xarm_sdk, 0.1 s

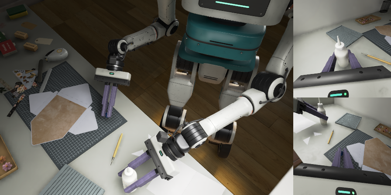R 411 -351 36, 80 7 -59, 9 -100 0, 11. L 643 -188 52, 55 -65 -53, -77 -64 0, 44. Camera 929 -34 873, -60 -18 -78, -29 96 0
right.set_servo_cartesian([411.2, -351.4, 36.3, -179.5, -53.8, 4.6])
right.set_gripper_position(70)
left.set_servo_cartesian([642.8, -188.4, 52.1, 180.0, -58.1, -50.0])
left.set_gripper_position(294)

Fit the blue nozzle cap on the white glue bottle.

right.set_servo_cartesian([429.6, -338.0, 67.1, -179.4, -53.9, 7.1])
right.set_gripper_position(0)
left.set_servo_cartesian([642.7, -188.4, 51.6, 180.1, -58.0, -49.9])
left.set_gripper_position(274)
